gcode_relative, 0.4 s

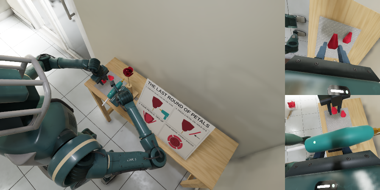R 397 -11 158, 15 60 -78, 98 -1 18, 44. L 446 167 71, 12 3 -99, 99 5 13, 35. Base. Camera 141 -444 1062, 35 31 -89, 65 -76 -1

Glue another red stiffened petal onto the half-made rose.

T1 G91 G1 X0.4 Y-0.3 Z0.2 A0.0 B0.0 C0.0 S42.9
T2 G91 G1 X9.0 Y-24.3 Z53.7 A6.8 B-8.7 C-23.9 S35.2
